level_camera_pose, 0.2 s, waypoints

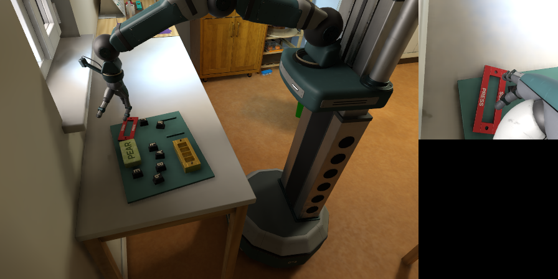R -321 573 743, -28 80 -53, 38 60 70, 96, tips 15 -12 123, 27 143 97, 5 106 125. Camera 1479, 2 67 74, 100 -3 0
R420643436472580447538560570096t500500500i500500500m500500500

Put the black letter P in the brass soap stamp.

R423642432478578442521562576077t500516502i494443529m499488500
